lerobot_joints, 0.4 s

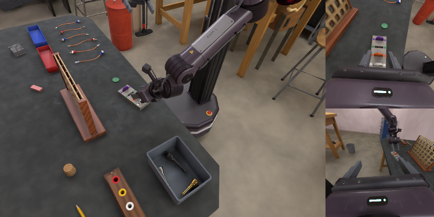R joints 59 67 -109 109 0 36 -150, 366 -75 208, 6 97 -25, 98 -1 21, 110. L joints 50 46 -81 47 -41 41 -159, 557 287 61, 24 -71 -66, -95 -32 0, 48. Torso joints 888. Camera 795 830 670, -36 -53 -77, -87 49 6
{"right_j1.pos": 58.8, "right_j2.pos": 67.2, "right_j3.pos": -108.7, "right_j4.pos": 109.1, "right_j5.pos": 0.2, "right_j6.pos": 36.2, "right_j7.pos": -149.9, "right_grip.pos": 100, "left_j1.pos": 50.4, "left_j2.pos": 45.9, "left_j3.pos": -80.7, "left_j4.pos": 47.2, "left_j5.pos": -40.9, "left_j6.pos": 40.8, "left_j7.pos": -158.6, "left_grip.pos": 44, "t1.pos": 887.7}

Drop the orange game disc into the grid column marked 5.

{"right_j1.pos": 58.8, "right_j2.pos": 67.2, "right_j3.pos": -108.7, "right_j4.pos": 109.1, "right_j5.pos": 0.2, "right_j6.pos": 36.2, "right_j7.pos": -149.9, "right_grip.pos": 100, "left_j1.pos": 50.8, "left_j2.pos": 40.8, "left_j3.pos": -86.1, "left_j4.pos": 40.7, "left_j5.pos": -35.3, "left_j6.pos": 44.1, "left_j7.pos": -156.0, "left_grip.pos": 44, "t1.pos": 888.1}
